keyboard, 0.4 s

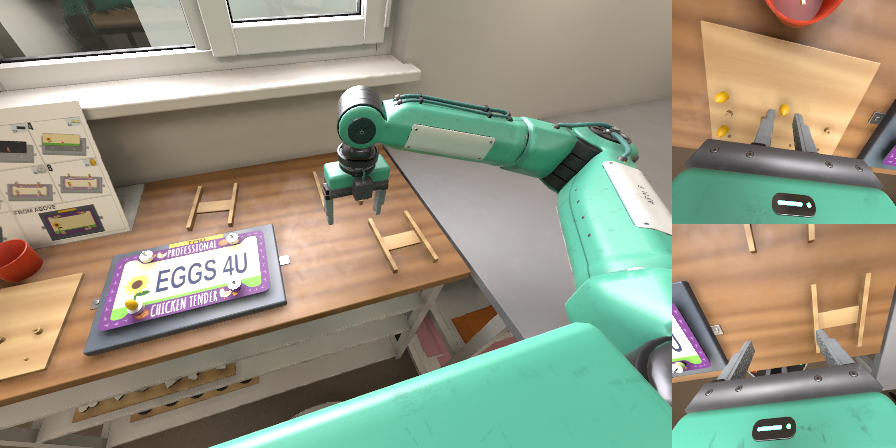R 38 407 396, 0 100 1, 96 -1 27, 92. L -648 474 191, 0 100 1, 96 0 28, 27. Base. Head -16 48. Camera 524, 0 75 67, 100 0 0

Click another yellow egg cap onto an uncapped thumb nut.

L> a1 f21 w1
